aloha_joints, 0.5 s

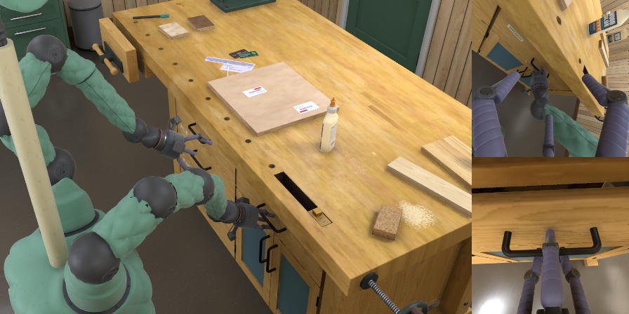R joints -19 68 47 45 -136 41 110, 679 91 654, 81 0 -59, 30 -87 40, 34. L joints 17 -24 61 113 -34 -26 -94, 490 210 932, 80 -22 -56, 54 -14 83, 102. Torso joints 173. Camera -95 -1066 2038, 38 69 -62, 88 -48 1
[0.298, -0.411, 1.070, 1.964, -0.601, -0.456, -1.636, 1.00, -0.338, 1.192, 0.820, 0.792, -2.371, 0.719, 1.914, 0.34, 0.173]

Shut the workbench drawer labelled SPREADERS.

[0.298, -0.413, 1.071, 1.964, -0.599, -0.456, -1.638, 1.00, -0.351, 1.138, 0.861, 0.832, -2.379, 0.745, 1.940, 0.35, 0.173]
